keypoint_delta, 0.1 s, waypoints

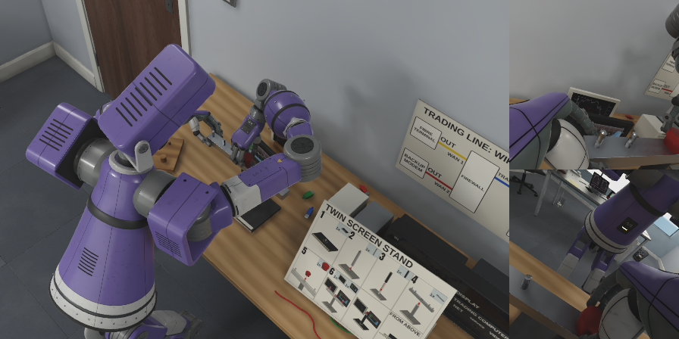R 15 1304 1130, -2 100 1, -71 -1 -70, 35, tips 16 21 125, 24 71 125, 6 70 125, -10 40 66. L -89 1337 1235, 59 58 -57, -69 0 -72, 28, tips 15 -25 124, 21 -68 125, 4 -68 125, -12 -63 121. Base. Camera 2320, 2 77 64, 100 -3 0

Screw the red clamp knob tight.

R498501499503499470509500527t500511497i499496499m500497499r500500496 L500500500510500510490500489t501491498i500505499m499504499r500499500 B500500500
